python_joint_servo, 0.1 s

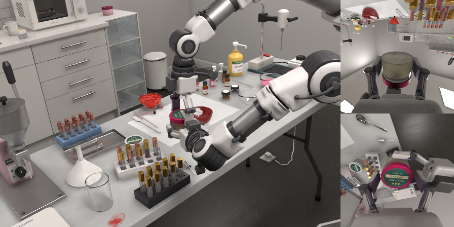R joints 122 -12 64 8 -52 -4, 700 -131 244, 9 2 -100, -18 98 0, 84. L joints 94 -16 45 98 -70 -132, 702 -135 213, 8 -99 -14, 100 8 0, 69. Torso joints 665. Camera 894 770 717, -16 -88 -45, -97 21 -8
right.servo_j([2.134, -0.214, 1.125, 0.140, -0.904, -0.074])
right.gripper.move(0.084)
left.servo_j([1.637, -0.275, 0.786, 1.719, -1.222, -2.298])
left.gripper.move(0.069)
torso.move(0.665)

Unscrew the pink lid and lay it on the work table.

right.servo_j([2.120, -0.209, 1.088, 0.137, -0.954, -0.071])
left.gripper.move(0.058)
